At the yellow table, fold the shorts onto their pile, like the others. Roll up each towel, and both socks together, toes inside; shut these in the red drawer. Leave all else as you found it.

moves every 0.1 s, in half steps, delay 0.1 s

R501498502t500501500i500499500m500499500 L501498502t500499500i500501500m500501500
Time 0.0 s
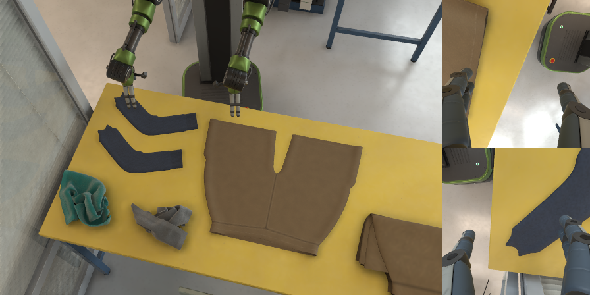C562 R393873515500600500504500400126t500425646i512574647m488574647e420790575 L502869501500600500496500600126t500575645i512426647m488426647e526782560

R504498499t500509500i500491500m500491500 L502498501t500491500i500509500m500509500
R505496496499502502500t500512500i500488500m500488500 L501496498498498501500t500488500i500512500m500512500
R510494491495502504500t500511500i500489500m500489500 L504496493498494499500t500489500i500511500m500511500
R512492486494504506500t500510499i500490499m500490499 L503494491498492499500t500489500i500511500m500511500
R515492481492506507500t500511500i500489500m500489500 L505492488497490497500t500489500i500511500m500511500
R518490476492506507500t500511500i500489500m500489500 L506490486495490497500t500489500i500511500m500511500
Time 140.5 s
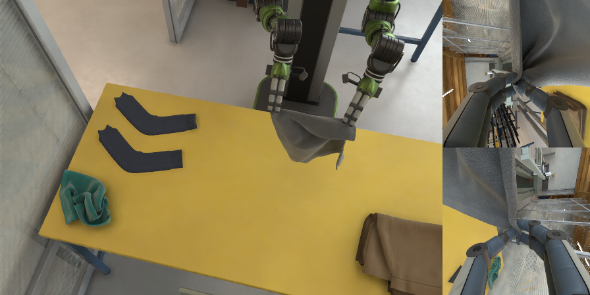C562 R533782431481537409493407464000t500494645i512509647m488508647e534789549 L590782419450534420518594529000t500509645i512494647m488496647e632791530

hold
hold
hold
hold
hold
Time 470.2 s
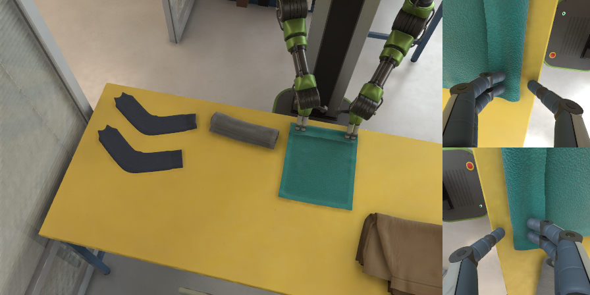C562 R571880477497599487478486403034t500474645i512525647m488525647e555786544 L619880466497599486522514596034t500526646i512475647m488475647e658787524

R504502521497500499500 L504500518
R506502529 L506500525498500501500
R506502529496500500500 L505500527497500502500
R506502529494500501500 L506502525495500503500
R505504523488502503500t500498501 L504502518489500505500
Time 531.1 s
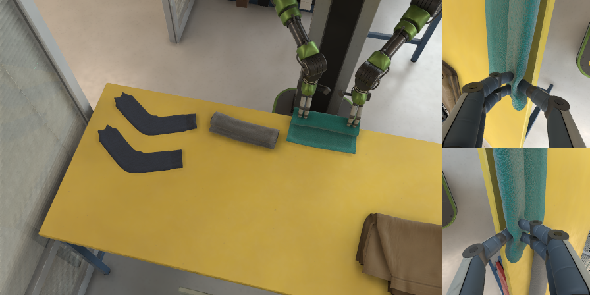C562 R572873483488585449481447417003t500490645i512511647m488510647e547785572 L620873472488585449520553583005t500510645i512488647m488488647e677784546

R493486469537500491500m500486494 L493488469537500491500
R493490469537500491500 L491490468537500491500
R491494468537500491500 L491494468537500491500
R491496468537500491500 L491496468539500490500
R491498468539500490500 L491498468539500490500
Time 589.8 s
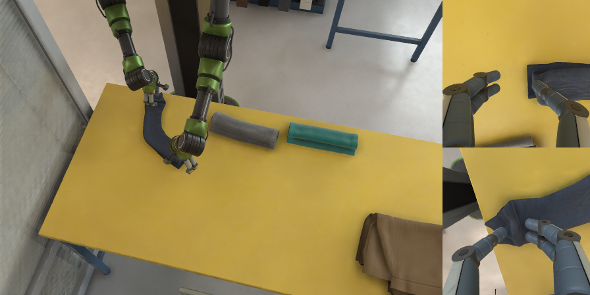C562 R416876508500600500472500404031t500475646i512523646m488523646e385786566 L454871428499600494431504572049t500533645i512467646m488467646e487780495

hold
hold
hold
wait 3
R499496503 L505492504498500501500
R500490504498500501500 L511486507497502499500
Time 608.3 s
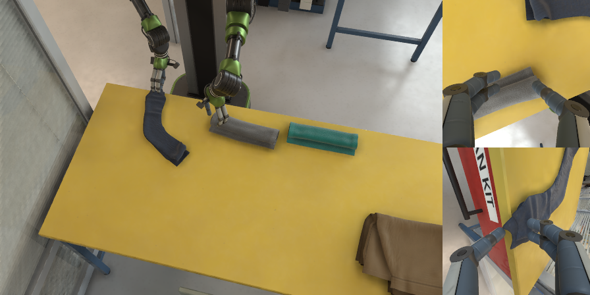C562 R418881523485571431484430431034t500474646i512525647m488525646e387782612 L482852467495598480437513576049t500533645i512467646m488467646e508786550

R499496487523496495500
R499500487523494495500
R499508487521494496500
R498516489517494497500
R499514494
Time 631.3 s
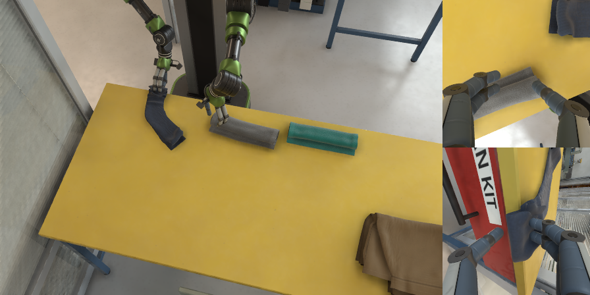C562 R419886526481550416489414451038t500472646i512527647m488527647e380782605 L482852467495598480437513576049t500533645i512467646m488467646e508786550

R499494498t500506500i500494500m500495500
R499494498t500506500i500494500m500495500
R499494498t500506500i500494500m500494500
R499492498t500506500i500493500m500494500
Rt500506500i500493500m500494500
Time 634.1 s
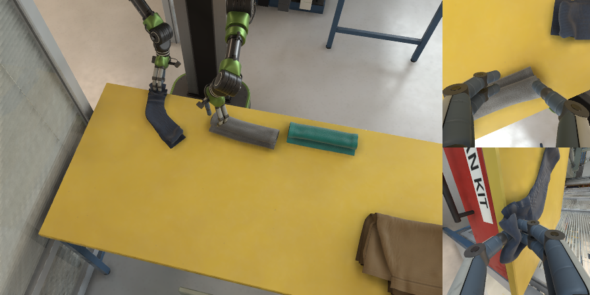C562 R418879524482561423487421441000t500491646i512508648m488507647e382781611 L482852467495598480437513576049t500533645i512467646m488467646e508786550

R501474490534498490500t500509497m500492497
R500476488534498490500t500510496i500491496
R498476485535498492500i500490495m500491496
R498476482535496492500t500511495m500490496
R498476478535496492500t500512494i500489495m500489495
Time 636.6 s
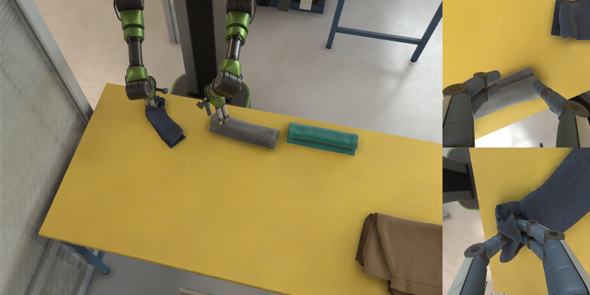C562 R416876504502599512488512401000t500492646i512506647m488506647e405782556 L483852467495598480437513576049t500533645i512467646m488467646e508786550

hold
hold
R500500500501500502500t500514493i500489495m500489495
Rt500502497i500500498m500501498
Rt500488499i500514499m500514499
R498498501t500483500i500518500m500518500
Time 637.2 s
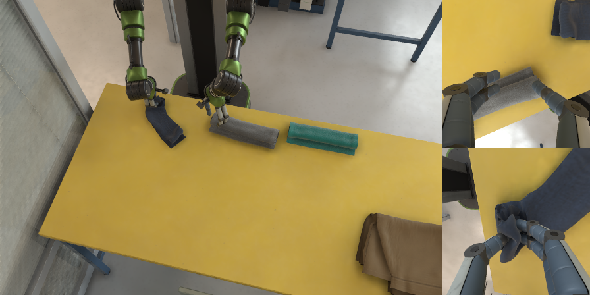C562 R416876504501599512488512402000t500491645i512507647m488507647e405781555 L483852467495598480437513576049t500533645i512467646m488467646e508786550

R500498500t500482501i500518500m500518501
R499498498t500490501i500510501m500510501
R499498498t500497500i500503500m500504500
R498498497
R500498496
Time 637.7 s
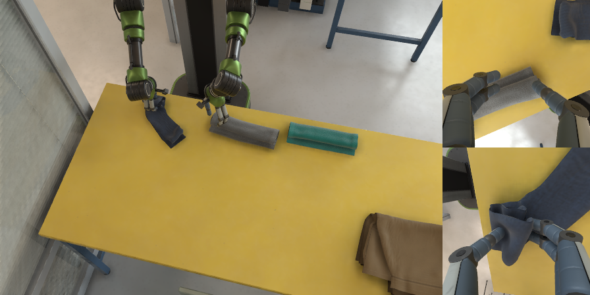C562 R416876503501599512488512402035t500473645i512525647m488525647e405781554 L483852467495598480437513576049t500533645i512467646m488467646e508786550

R499498494
R499498491
R497498488498500501500
R497500483496500500500
R497500480494500501500
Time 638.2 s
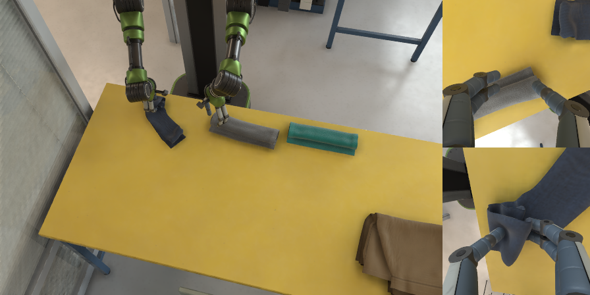C562 R415876501501599512488512402035t500474645i512525647m488525647e405780552 L483852467495598480437513576049t500533645i512467646m488467646e508786550

R496500479493500500500
R497498480493500500500
R498498485493500500500
R498498489494500501500
R499498494494500501500
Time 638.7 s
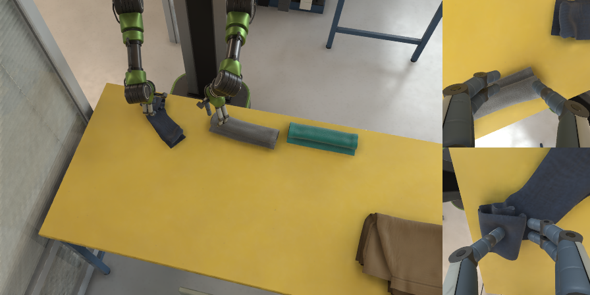C562 R415876496501600507488507401035t500474645i512525647m488526647e405780550 L483852467495598480437513576049t500533645i512467646m488467646e508786550

R499496498
R501494502
R500492504498500501500
R501492506
R500490504497500499500
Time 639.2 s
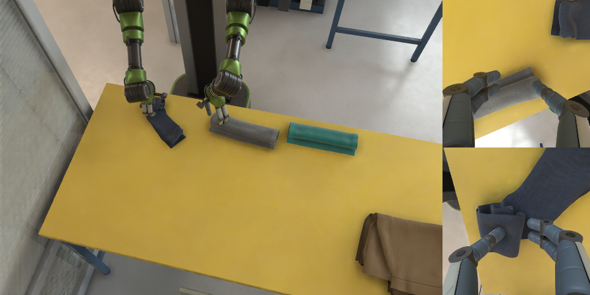C562 R415875496500600505488505401035t500474645i512525647m488526647e405780552 L483852467495598480437513576049t500533645i512467646m488467646e508786550

R501488506497500499500
R500486507496500500500
R501488509
R501488509496500500500
R502488511496500500500
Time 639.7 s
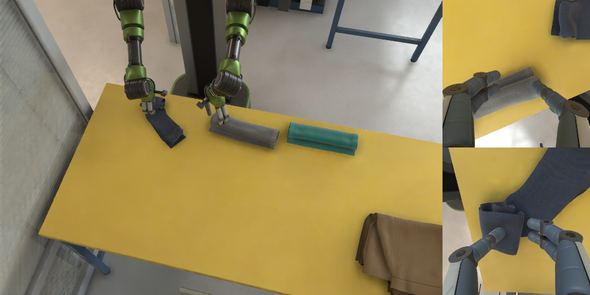C562 R415873497500600503488503401035t500474645i512525647m488526647e405782556 L483852467495598480437513576049t500533645i512467646m488467646e508786550

R502488518494500501500
R503486524491500501500
R504486528489500502500
R505484535489500502500
R507484538489500502500
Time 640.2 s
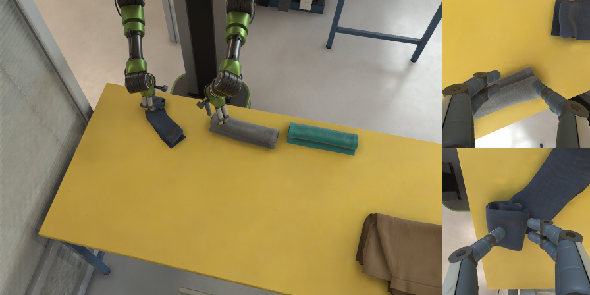C562 R415871500499600497488497401035t500474645i512525647m488526647e404785567 L483852467495598480437513576049t500533645i512467646m488467646e508786550

R508484542487500501500
R508486542487500501500
R507488538488500500500
R505490530491500501500
hold
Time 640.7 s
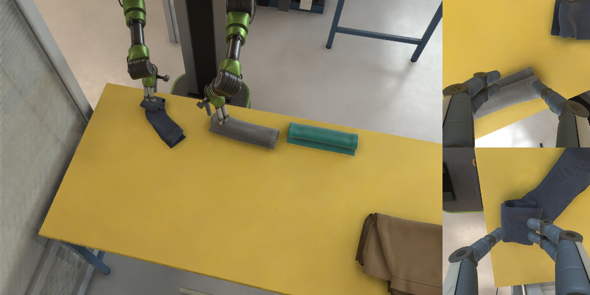C562 R417868508498599488488488401035t500474645i512525647m488526647e403787580 L483852467495598480437513576049t500533645i512467646m488467646e508786550

hold
hold
hold
R498498504498500501500 L495498503t500506500i500495500m500495500
R495498508 L487498506
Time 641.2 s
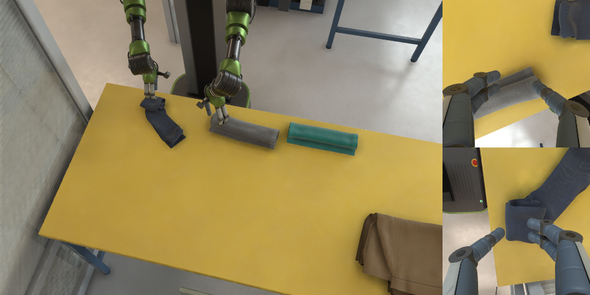C562 R417867509498599487488487402035t500474645i512525647m488526647e403787582 L483852467495598480437513576049t500533645i512467646m488467646e508786550

R491498513496500500500 L478500509499500503500i500495500
R488496515 L471502511498500504500
R483496518493502500500 L462502514499500506500
R481494519493502500500 L455504514497500507500
R478496521491504501500 L450506515497500507500
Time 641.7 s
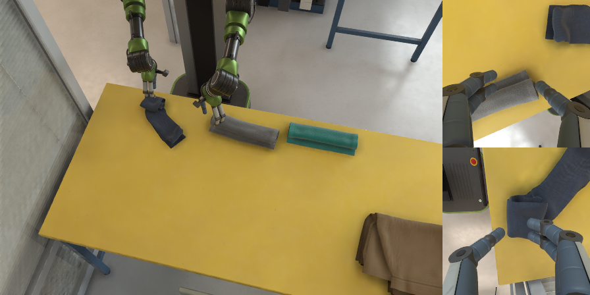C562 R415867512498599484487484402035t500474645i512525647m488526647e402787587 L477852469493597479437512576060t500539645i512462646m488463646e508786552

R477496524492504503500 L447508517497498507500
R475496525492504503500 L447510517497498507500
R477496524491502501500 L448512518495500508500
R478498525489502502500 L450512517496500509500
R478498525489502502500 L448512516496500509500
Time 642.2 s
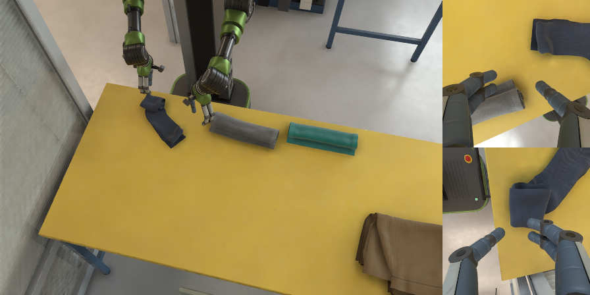C562 R410866516497598479485479403035t500474645i512525647m488526647e401786594 L467854471490597477435511576060t500539645i512462646m488463646e507786553

R478500525489504502500 L450514515496500509500
R478500525489504502500 L450516515495500508500
R478502525489504502500 L452516514495500508500
R478502528489502502500 L452516514495500508500
R478504525488502503500 L452516514494500509500
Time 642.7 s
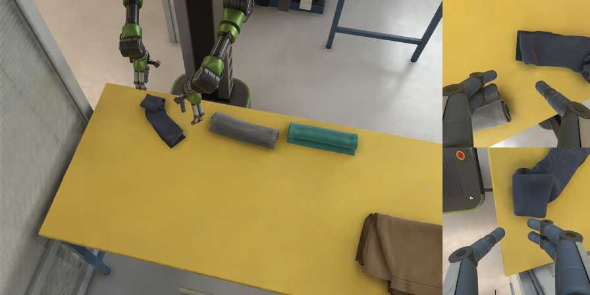C562 R405866521495596471483470406035t500474645i512525647m488526647e402785605 L455858474484595474435510575060t500539645i512462646m488463646e507786554

R479504527488504503500 L452518514495500510500
R479506527488504503500 L452520514493500511500
R479504527488504503500 L453524511493500511500
R480506529488504503500 L451526509493500511500
R482506528486504504500 L452528506491500513500
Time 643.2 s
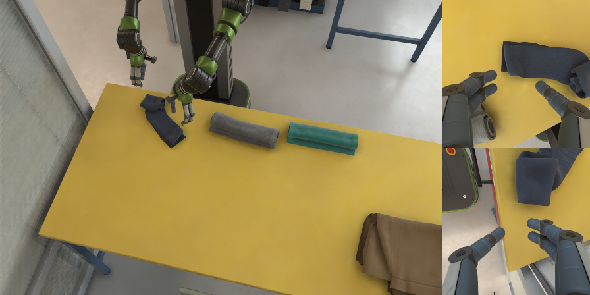C562 R400867525493593464482463409035t500474645i512525647m488526647e403783612 L446862476478593470434509575060t500539645i512462646m488463646e506786554

R481506526486504504500 L452530506490500511500
R481506526486502504500 L454532505492500510500
R481506526486502504500 L458534508494500509500
R482506528486502504500 L462534507
R483506525486502504500 L467536507498500504500
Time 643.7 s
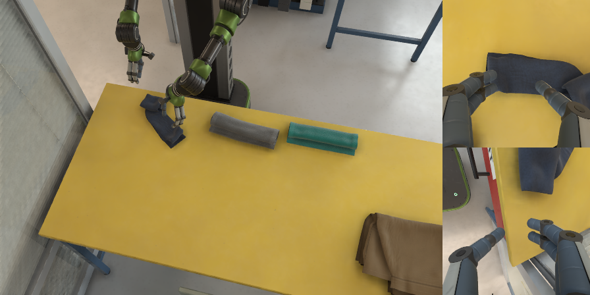C562 R396869531490588454481453414035t500474645i512525647m488526647e406780622 L435869477471589464433508574060t500539645i512462646m488463646e504786551

R484504524486500504500 L471536506
R486504523486500504500 L476536508
R488504519488500503500 L483532506498500501500
R491504515489500502500 L487528506
R493502511 L490520504
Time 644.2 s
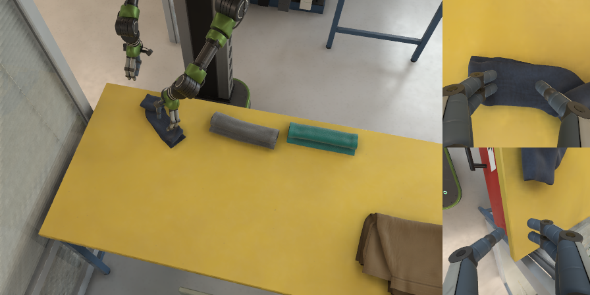C562 R392870535488583446481445419035t500474645i512525647m488526647e410777628 L429877477470588463433508574060t500539645i512462646m488463646e500785547

L495512503
R500500504498500501500
hold
hold
hold
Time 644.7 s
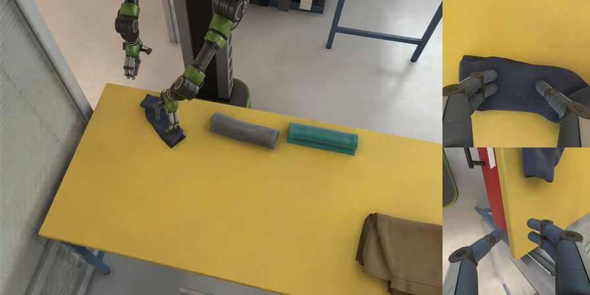C562 R392870536487582444482443420035t500474645i512525647m488526647e410776629 L428879478470588463433508574060t500539645i512462646m488463646e499785546

hold
hold
hold
hold
hold
L500500500
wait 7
L499500506
L496502509
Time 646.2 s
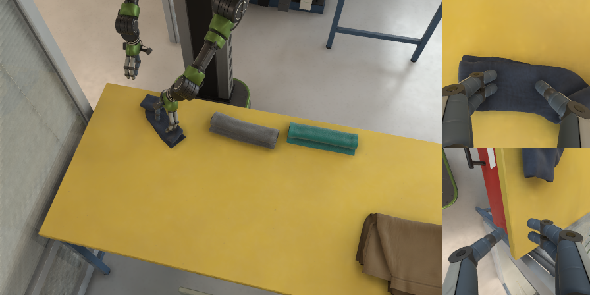C562 R392870536487582444482443420035t500474645i512525647m488526647e410776629 L428879478470588463433508574060t500539645i512462646m488463646e499785546

L494502513
L493502516
L492502521
L492502524
L492502524
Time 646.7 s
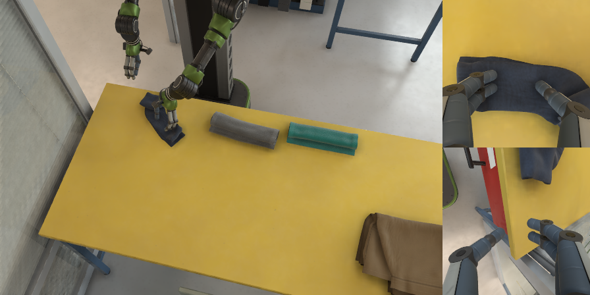C562 R392870536487582444482443420035t500474645i512525647m488526647e410776629 L427880480470588463433508574060t500539645i512462646m488462646e499785547

L490504522
L492504524
L492504524m500499500
L493504526t500501501
L493506526
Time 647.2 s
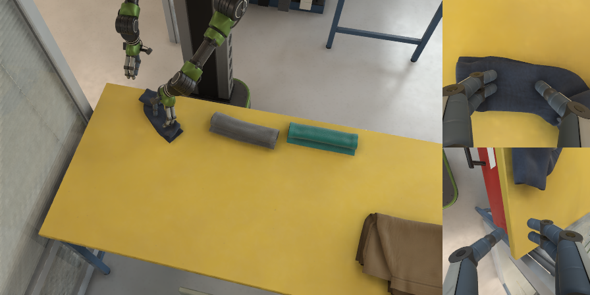C562 R392870536487582444482443420035t500474645i512525647m488526647e410776629 L424880485470588463433508574060t500538645i512462646m488462646e500785550

L495506527m500500501
L497508525m500501501
L500508526
L501508528t500503500
L503510527t500504500m500502500
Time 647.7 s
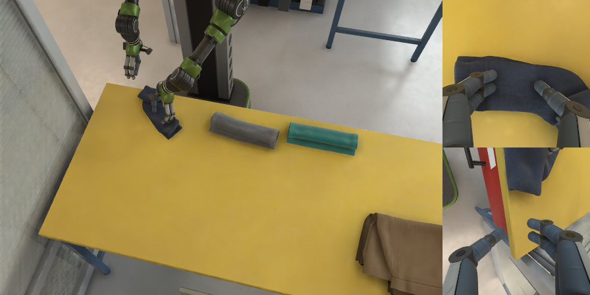C562 R392870536487582444482443420035t500474645i512525647m488526647e410776629 L423880490469588463433508574059t500537646i512462646m488460647e502786553

L503510527
L505512527m500503500
L505512527t500504501
L505512527
L506512529
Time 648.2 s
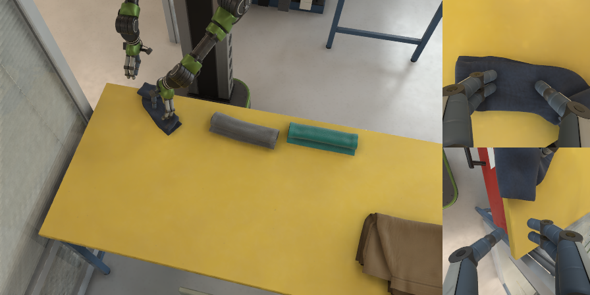C562 R392870536487582444482443420035t500474645i512525647m488526647e410776629 L423880494469588463433508574060t500539645i512462646m488461647e504786555

L506514529m500503500
L506514529m500503499
L509514530
L509516530m500503500
L509516530m500502500
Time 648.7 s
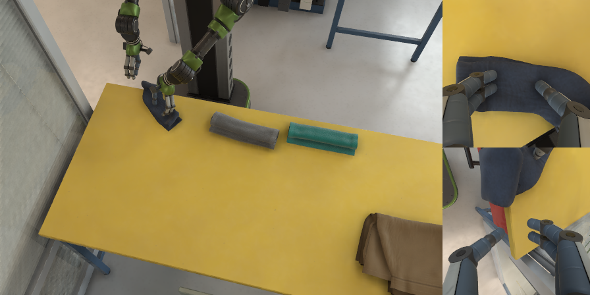C562 R392870536487582444482443420035t500474645i512525647m488526647e410776629 L423880499469588463433507574059t500539645i512462646m488463646e506787558

L509516530
L511516529
L511516526
L510516520m500501501
L510514515t500504501
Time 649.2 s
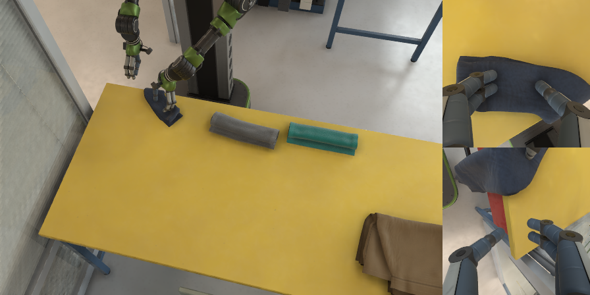C562 R392870536487582444482443420035t500474645i512525647m488526647e410776629 L424880504469587463433507574059t500539645i512462646m488463646e509787561

Lm500500501
L508512509
hold
L507510507t500503500
hold
